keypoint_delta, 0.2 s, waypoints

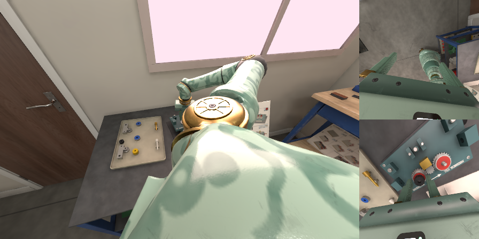R 30 496 556, 0 100 0, 100 0 -1, 35. L -496 173 -293, -1 100 0, 27 0 96, 110. Base. Head -74 42. Camera 598, 0 67 74, 100 0 0

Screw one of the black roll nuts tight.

R500500500534501499465501501 L500500500 B500500500
